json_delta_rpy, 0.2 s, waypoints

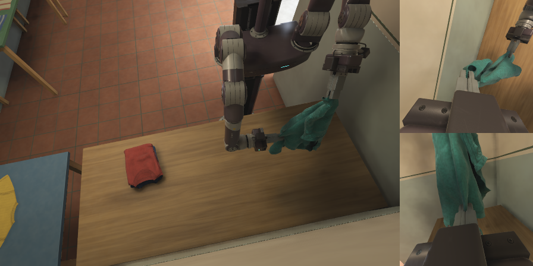R 466 -36 1166, 9 100 3, 100 -9 -1, 4. L 474 52 1473, 65 -21 -73, -76 -9 -65, 5. Base. Camera 813 -404 2073, -44 1 -90, 18 98 -7

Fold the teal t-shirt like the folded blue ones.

{"right": {"position": {"x": 0.9, "y": 16.8, "z": -4.9}, "rotation": {"roll": 0.0, "pitch": 0.0, "yaw": -0.1}, "grip": 0.00}, "left": {"position": {"x": -0.2, "y": -0.1, "z": 0.2}, "rotation": {"roll": 0.0, "pitch": -0.1, "yaw": 0.0}}, "base": {"forward": 0.0, "left": 0.1, "turn_left": 0.0}}
